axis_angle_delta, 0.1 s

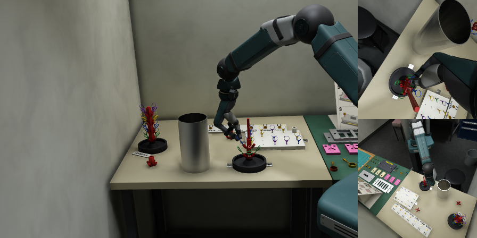R 601 8 109, -44 -35 -83, 69 46 -56, 0, tips 15 40 124, 17 50 125, 6 44 68. Base. Camera -373 868 653, 79 -51 -34, -57 -82 -8

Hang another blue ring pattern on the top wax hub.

position: -0.2 -0.3 -0.4; rotation: 0.85 0.27 0.45 0.1; thumb: 0.1 0.5 -0.2; index: 0.1 -0.5 -0.1; middle: 0.0 0.0 0.0
base: 0.0 0.0 0.0
